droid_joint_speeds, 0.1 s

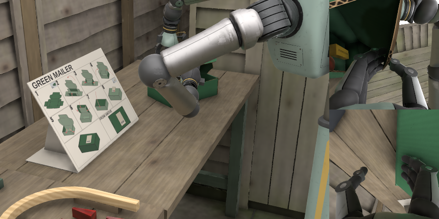R joints 100 -11 -128 41 -61 28 -23, 712 15 123, 18 3 -98, -98 13 -18, 81, tips 0 -50 145, 23 48 147, 0 49 147, -23 50 146. L joints 58 48 -119 108 57 8 -136, 524 39 164, 61 -76 21, -28 4 96, 0, tips 0 12 145, 23 -3 145, 0 -5 147, -23 -7 146. Torso joints 724. Base. Camera -632 1334 702, 66 -65 -39, -70 -71 1

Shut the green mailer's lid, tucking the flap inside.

[0.01, 0.00, 0.00, 0.01, 0.00, 0.00, 0.00, 0.33, 0.000, 0.000, 0.000, 0.000, 0.000, 0.000, 0.000, 0.000, 0.000, 0.000, 0.000, 0.000, -0.03, 0.06, 0.04, 0.26, -0.10, -0.48, 0.10, 1.00, 0.000, 0.000, 0.000, 0.000, -0.010, 0.002, 0.000, 0.000, 0.000, 0.000, 0.000, 0.000, -0.003, 0.000, 0.000, 0.00]
